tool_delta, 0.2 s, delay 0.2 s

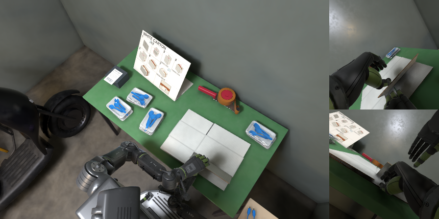R 57 1290 292, 34 67 66, 33 -74 58, 8, tips 15 38 123, 21 61 126, 4 61 125, -13 62 122, -28 64 109. L 117 1161 263, 41 87 27, -75 49 -43, 36, tips 15 -21 125, 21 -72 125, 4 -72 125, -12 -73 122, -28 -75 109. Base. Camera 1311, -6 89 46, 100 7 0

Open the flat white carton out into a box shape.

R499495502501500500523t499477503i500500499m500500500r500500500l500500500 L531526523506492483499t500500500i500500500m500500500l500500500 B500500500
